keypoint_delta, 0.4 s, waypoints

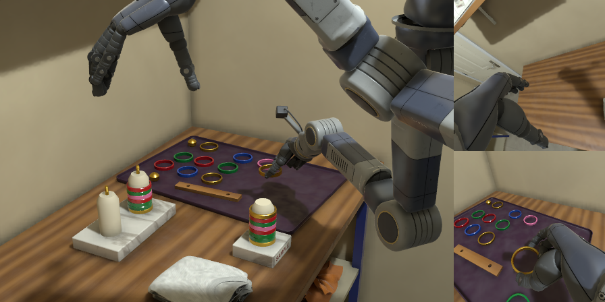R 112 619 1316, -59 79 19, 30 0 95, 36, tips 15 11 124, 14 81 125, 6 44 66, -10 42 58, -22 41 53. L -105 213 718, 0 100 0, 100 0 1, 96, tips 15 12 123, 21 -106 124, 4 -106 125, -13 -107 122, -28 -104 102. Base. Camera 721, 0 40 92, 100 1 0

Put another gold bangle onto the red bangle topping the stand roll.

R367460467507500481481500457t500508500i501493499m500500500r500499500l500500500 L500500500
